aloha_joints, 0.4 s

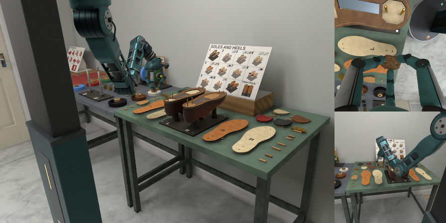R joints -34 31 102 -34 -105 -141, 494 205 192, 0 0 -100, -92 39 0, 35, tips 0 -23 152, 23 13 152, -24 14 153. Torso joints 732. Base. Camera -367 -828 553, 63 69 -35, 72 -69 -6
[-0.586, 0.535, 1.786, -0.588, -1.839, -2.456, 0.24, 0.000, -0.023, 0.152, 0.023, 0.013, 0.152, -0.024, 0.014, 0.153, 0.732, 0.000, 0.000, 0.000]

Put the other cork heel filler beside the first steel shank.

[-0.466, 0.512, 1.890, -0.499, -1.831, -2.634, 0.14, 0.000, -0.021, 0.152, 0.019, 0.011, 0.151, -0.020, 0.012, 0.151, 0.732, 0.000, 0.000, 0.000]
